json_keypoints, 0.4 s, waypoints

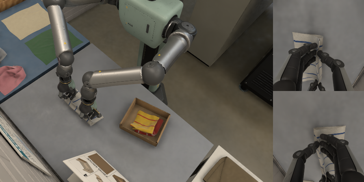R 610 -121 55, 15 -3 -99, -98 15 -15, 0, tips 0 -6 145, 23 13 147, 0 11 149, -23 12 147. L 622 51 55, 16 -4 -99, 98 -15 16, 0, tips 0 5 145, 23 -12 146, 0 -11 149, -23 -13 147. Base. Camera 903 499 1202, -44 -26 -86, -62 78 8
{"right": {"points": [591.6, -117.9, 174.1, 619.5, -122.9, 57.0, 600.0, -119.9, 54.0], "thumb": [0.0, -5.8, 145.5], "index": [23.0, 13.0, 146.6], "middle": [0.0, 10.9, 148.8], "ring": [-23.0, 12.4, 146.7]}, "left": {"points": [603.3, 55.2, 173.3, 632.0, 49.2, 56.5, 612.5, 52.2, 53.3], "thumb": [0.0, 4.9, 144.6], "index": [23.0, -12.2, 146.2], "middle": [0.0, -10.6, 149.2], "ring": [-23.0, -12.9, 146.6]}, "base": [0.0, 0.0, 0.000]}

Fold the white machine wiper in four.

{"right": {"points": [591.8, -117.4, 172.6, 620.8, -123.1, 55.9, 601.3, -120.1, 52.6], "thumb": [0.0, 11.1, 136.6], "index": [23.0, 13.1, 146.6], "middle": [0.0, -5.5, 142.6], "ring": [-23.0, 11.7, 147.2]}, "left": {"points": [603.5, 54.5, 171.5, 633.3, 48.8, 54.9, 613.6, 51.8, 51.5], "thumb": [0.0, -10.6, 136.2], "index": [23.0, -12.6, 146.3], "middle": [0.0, 5.7, 143.1], "ring": [-23.0, -13.1, 146.7]}}
